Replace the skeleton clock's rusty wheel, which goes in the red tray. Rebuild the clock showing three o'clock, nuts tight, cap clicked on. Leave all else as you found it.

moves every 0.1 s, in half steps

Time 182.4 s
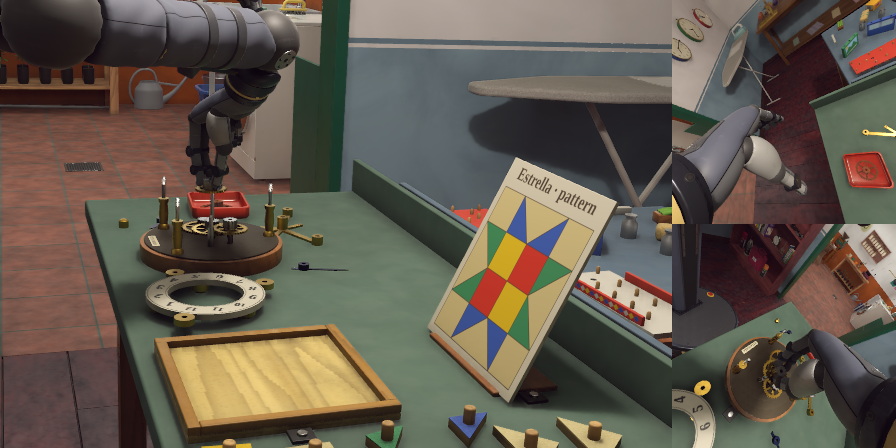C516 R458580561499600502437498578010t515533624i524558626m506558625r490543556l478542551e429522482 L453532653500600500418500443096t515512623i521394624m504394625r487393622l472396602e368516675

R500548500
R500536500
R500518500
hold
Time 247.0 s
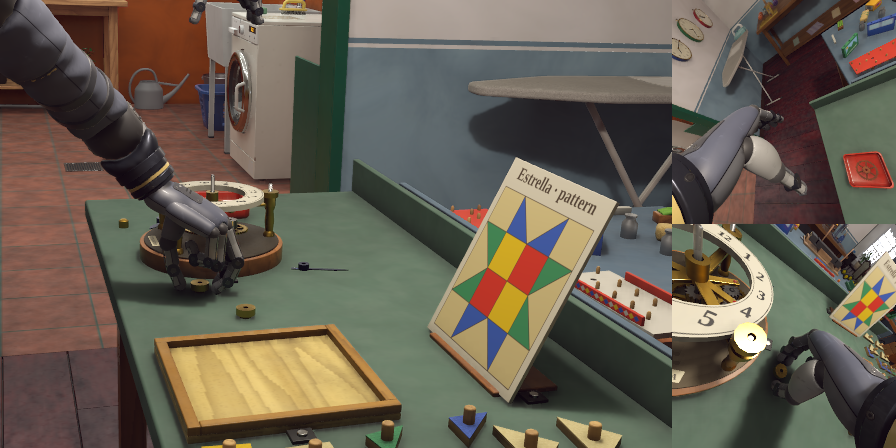C516 R459605533500600500600500507031t515524624i524570625m506570625r490540566l478539560e414514466 L453532653500600500418500443096t515512623i521394624m504394625r487393622l472396602e368516675

Rt500508500i500493500m500493500
Rt501504500i499498500m500499500l501500499
Rt500501500i500498500m500498500l501500500
Rt500503500i500496500m500496500
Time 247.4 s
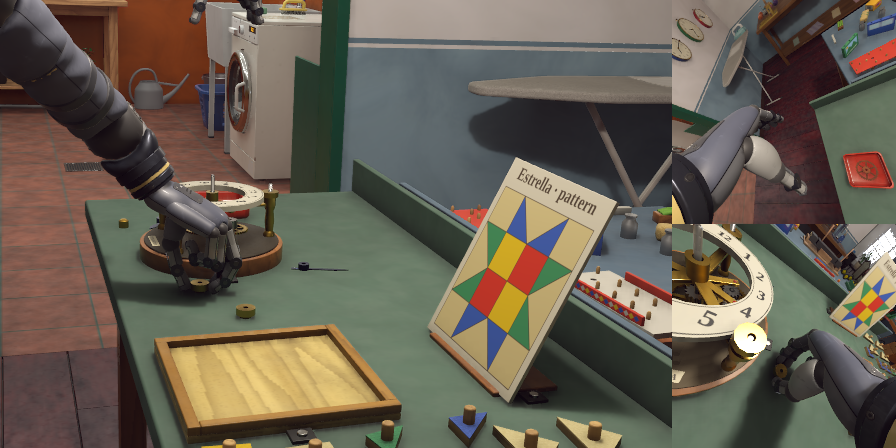C516 R459605533500600500600500507023t515528624i524566625m507566625r490540566l479539559e414514466 L453532653500600500418500443096t515512623i521394624m504394625r487393622l472396602e368516675

Rt500503500i500496500m500496500
Ri500496500m500495500
Ri499499500m500499500
Rt501508498i499496499m500497499r500501498l500500498
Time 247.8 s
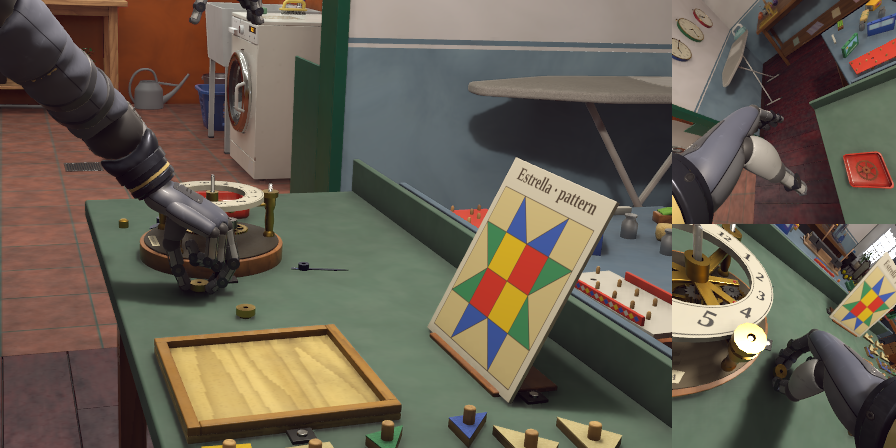C516 R459605533500600500600500507018t515529624i524563626m507562625r490540566l479539560e414514466 L453532653500600500418500443096t515512623i521394624m504394625r487393622l472396602e368516675

Rt501515496i499493498m499494497r500500497
R498498500t501511497i499495498m499496498l500500497
R498490500t501511497i499493498m500494498r500500497
R500478500r500500497l501501498
